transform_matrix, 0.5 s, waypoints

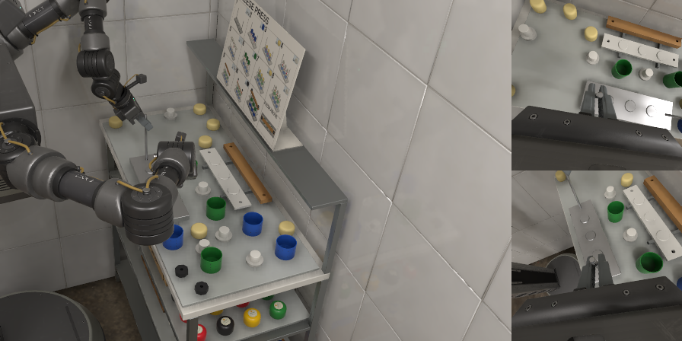R 462 -221 164, 16 66 -73, 97 -24 0, 8. L 491 45 167, 58 -2 -81, -5 -100 -1, 8. Base. Camera -50 -1458 1219, 43 67 -60, 88 -47 9
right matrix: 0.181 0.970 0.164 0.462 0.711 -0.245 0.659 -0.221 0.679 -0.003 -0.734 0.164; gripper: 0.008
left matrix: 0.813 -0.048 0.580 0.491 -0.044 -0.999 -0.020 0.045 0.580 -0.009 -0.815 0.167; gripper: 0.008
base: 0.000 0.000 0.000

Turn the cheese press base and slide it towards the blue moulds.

right matrix: 0.182 0.968 0.170 0.459 0.708 -0.249 0.660 -0.228 0.682 0.000 -0.732 0.170; gripper: 0.000
left matrix: 0.807 -0.072 0.586 0.485 -0.059 -0.997 -0.042 0.039 0.588 -0.001 -0.809 0.174; gripper: 0.000
